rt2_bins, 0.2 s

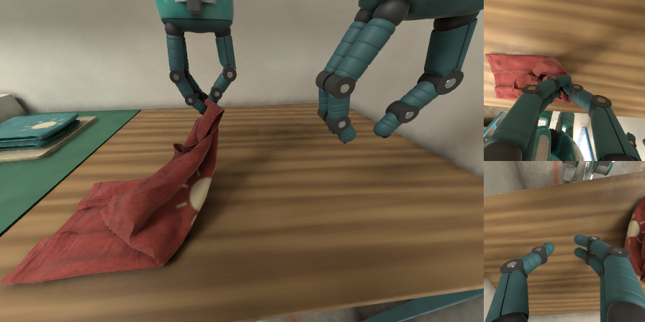R 384 -68 179, 0 -1 -100, -27 96 -1, 30, tips 0 -24 146, 12 23 146, -12 23 147. L 437 141 173, -1 0 -100, 39 -92 -1, 0, tips 0 5 146, 12 2 145, -12 -8 149. Base. Head 14 37. Camera 192 21 252, 77 20 -61, 25 -97 0

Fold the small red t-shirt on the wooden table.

0 126 127 127 128 128 128 194 128 128 128 128 128 128 128 128 128 135 114 117 128 128 128 255 128 128 128 128 128 128 128 128 128 128 128 128 128 128
